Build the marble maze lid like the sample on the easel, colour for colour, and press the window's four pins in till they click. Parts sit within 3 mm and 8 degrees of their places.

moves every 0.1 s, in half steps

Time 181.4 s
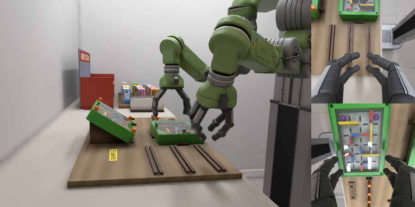C508 R518544495501600496401500485110t518434647i518560647m482559647r482440647e573512542 L538542413493591542599501515016t518516646i518484646m482484646r482515647e595490443

R488500560509500502500t500509500i500489500m500489500r500511500
R488500560509500502500t500509500i500489500m500489500r500511500
R488500560509500502500t500508500i500489500m500489500r500511500
R487500560509500502500t500508500i500489500m500489500r500511500
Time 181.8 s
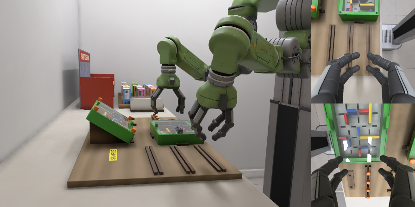C508 R515544508500600502401500485086t518445647i518547647m482546647r482453647e575510547 L538542413493591542599500515016t518516646i518484646m482484646r482515647e595490443

R488500560506500500500t500509500i500488500m500489500r500512500
R488500560506500500500t500509500i500488500m500488500r500512500
R488500560509500502500t500509500i500488500m500488500r500512500
R488502560509500502500t500509500i500488500m500488500r500512500
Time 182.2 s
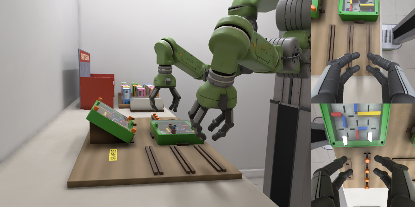C508 R512545521499600507401500485061t518456647i518533647m482533647r482467647e576508552 L538542413493591542599500515016t518516646i518484646m482484646r482515647e595490443

R488500560509500502500t500509500i500488500m500487500r500512500
R487500560509500502500t500511500i500488500m500488500r500512500
R487500560509500502500t500512500i500494500m500494500r500506500
R488502560509500502500t500513500i500495500m500496500r500505500
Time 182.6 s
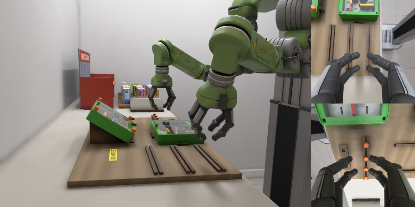C508 R509545533498599512401500485039t518467647i518522647m482521647r482478647e577508555 L538542413493591542599501515016t518516646i518484646m482484646r482515647e595490443

R488500560507500502500t500513500
R488500560507502502500t500503498i500493498m500493498r500507498
R488500560509502502500t500503500i500499500m500499500r500501500
R488500560509500502500t500503500
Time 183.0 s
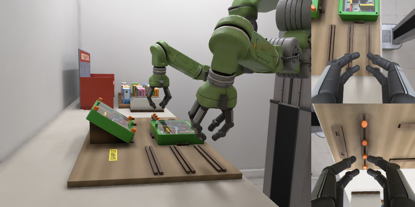C508 R506545547497598519401500485025t518477647i518518646m482517646r482482646e577508559 L538542413493591542599501515016t518516646i518484646m482484646r482515647e595490443

R488500558509500502500
R489500555506500500500
R490502551506500500500m500501500
R492506542507500502500
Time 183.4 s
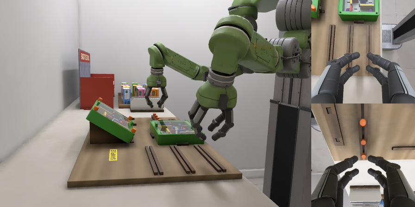C508 R503546559497597523401500485023t518481647i518519647m482519647r482481647e576509561 L538542413493591542599501515016t518516646i518484646m482484646r482515647e595490443

R495510533
R499520523502500501500
R498530515
R500526506
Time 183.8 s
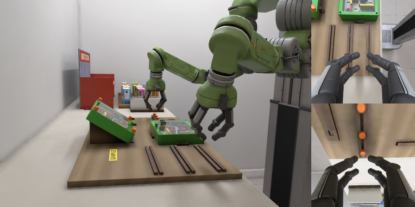C508 R502551563496597525401500485023t518481647i518519647m482520647r482481647e577513562 L538542413493591542599501515016t518516646i518484646m482484646r482515647e595490443

R503516503
R502508501
hold
hold
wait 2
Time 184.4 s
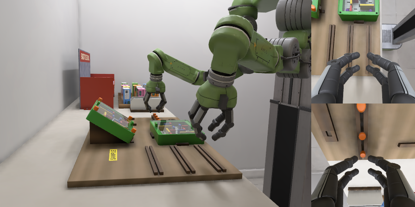C508 R502553563496597525401500485023t518481647i518519647m482520647r482481647e577514563 L538542413493591542599501515016t518516646i518484646m482484646r482515647e595490443

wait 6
R502504499
R502508499
R502512499
R502514501500498500500
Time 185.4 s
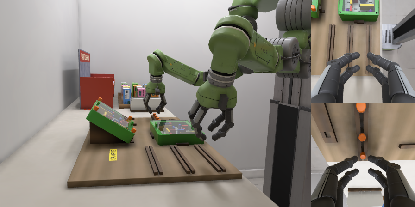C508 R502554563496597525401500485023t518481647i518519647m482520647r482481647e577515562 L538542413493591542599501515016t518516646i518484646m482484646r482515647e595490443

R502512501
R502508501t500504500i500497500m500497500r500503500
Rt500506500i500494500m500494500r500506500
Rt500506500
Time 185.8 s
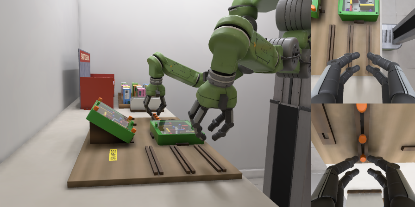C508 R502556563496597525401500485020t518483647i518518647m482519647r482482647e578517563 L538542413493591542599501515016t518516646i518484646m482484646r482515647e595490443

Rt500506500i500494500m500494500r500506500
Rt500506500i500494500m500494500r500506500
Rt500501500i500499500m500494500r500506500
Rt500500499i500499499m500494500r500506500
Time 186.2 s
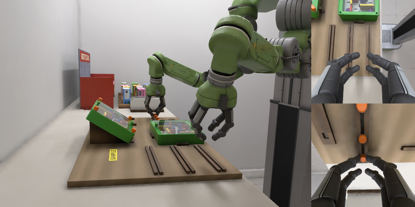C508 R502556563496597525401500484011t518487648i518514648m482511647r482490647e578517563 L538542413493591542599501515016t518516646i518484646m482484646r482515647e595490443

Rm500494500r500506500
R501500502t500507498i500492497m500495498r500505498
Rt500514495i500483493m500487493r500513493
Rt500519491i500474488m500479487r500521487
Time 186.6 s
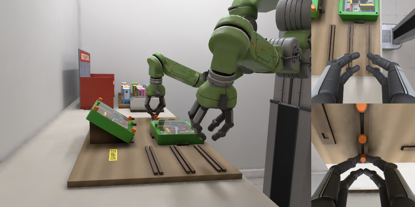C508 R502556563496597525401500484010t518488647i518514647m482506646r482494646e577517563 L538542413493591542599500515016t518516646i518484646m482484646r482515647e595490443

Rt500520491i500472487m500478487r500522487
Rt500518491i500472486
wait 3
R501498502
R501486502
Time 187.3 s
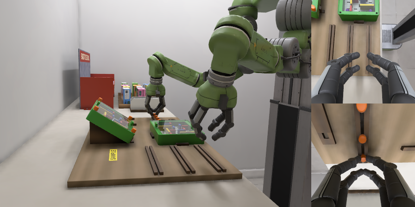C508 R502556563496597525401500484008t518489647i518514647m482505645r482495646e577517563 L538542413493591542599501515016t518516646i518484646m482484646r482515647e595490443

R502470501
R502450501
R502438499
R502448493500498500500
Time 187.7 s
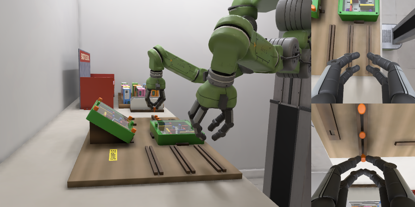C508 R502547562496597525401500484008t518489647i518513647m482505645r482495646e576511562 L538542413493591542599500515016t518516646i518484646m482484646r482515647e595490443

R503468482500496500500
R504486463500490500500
R502494443500486500500
R504498422500480500500
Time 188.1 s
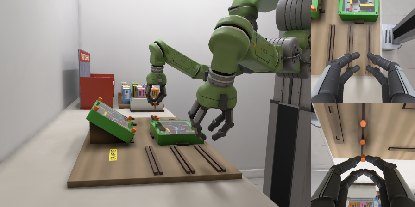C508 R502543554494597525403500478008t518489647i518513647m482505645r482495646e576508560 L538542413493591542599500515016t518516646i518484646m482484646r482515647e595490443

R505500405500474500500
R507500389500470500500
R506498379500470500500
R507498375498468501500
